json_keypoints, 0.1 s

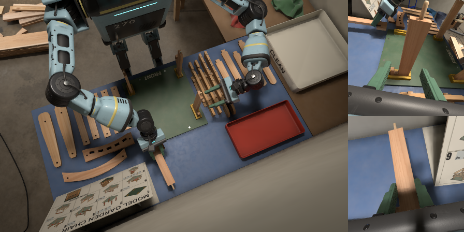R 651 -117 64, 60 2 -80, 7 -100 3, 35. L 512 191 136, -10 -87 -48, -99 12 -2, 60. Base. Camera 782 -126 1112, -25 13 -96, 38 93 3
{"right": {"points": [579.0, -119.4, 160.1, 648.7, -89.9, 63.1, 652.8, -144.5, 64.9]}, "left": {"points": [524.2, 295.1, 194.3, 472.6, 195.8, 135.5, 551.7, 185.8, 137.0]}, "base": [0.0, 0.0, 0.000]}

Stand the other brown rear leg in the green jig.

{"right": {"points": [545.0, -103.2, 198.5, 619.2, -84.9, 105.4, 623.9, -104.7, 107.5]}, "left": {"points": [523.9, 294.9, 194.6, 472.3, 195.6, 135.7, 551.5, 185.7, 137.2]}}
